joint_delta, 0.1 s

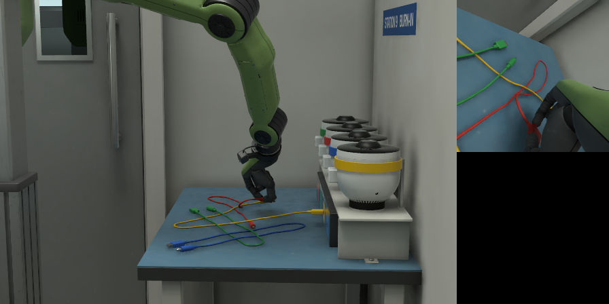R joints -52 71 80 14 33, 261 -560 32, 15 -32 -94, 85 52 -4, 4, tips 18 33 106, 18 60 108, 7 45 63, -10 43 56. Torso joints 806. Base. Camera -1367 -543 406, 99 4 -16, 4 -100 -1

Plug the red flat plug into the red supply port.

R554427492438457496t500504498i501495498m500500499r500500500 B500500500
